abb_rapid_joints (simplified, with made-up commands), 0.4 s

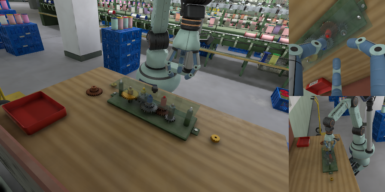R joints -42 8 97 -7 67 24, 336 295 220, 0 0 -100, 93 36 1, 45, tips 0 -30 147, 26 15 146, -27 15 147. Torso joints 227. Base. Camera 841 449 446, -72 -42 -55, -54 84 8
MoveAbsJ [-42.4,8.5,96.8,-7.2,67.3,23.8], v10, fine, tool0;
g_MoveTo 44.9;
Set_thumb [0.0,-30.4,146.6];
Set_index [26.5,14.7,146.1];
Set_middle [-26.8,14.9,147.0];
Set_torso [227.2];
Set_base [0.0,0.0,0.0];

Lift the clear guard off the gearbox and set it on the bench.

MoveAbsJ [-34.1,2.4,108.5,-6.7,61.2,30.0], v300, fine, tool0;
g_MoveTo 45.1;
Set_thumb [0.0,-31.0,146.6];
Set_index [27.1,15.1,146.1];
Set_middle [-26.7,14.8,147.0];
Set_base [-0.1,0.0,0.0];
